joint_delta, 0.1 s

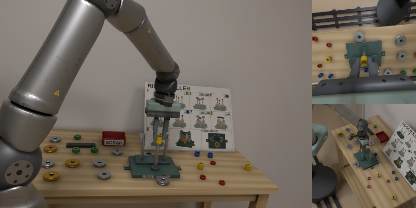R joints 12 22 10 104 -5 55 -46, 529 -36 984, 0 0 -100, -72 69 0, 20. Torso joints 493. Base. Camera -213 -494 1319, 81 53 -25, 57 -81 12

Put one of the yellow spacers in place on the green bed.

R498516498513496472503490 B500500500
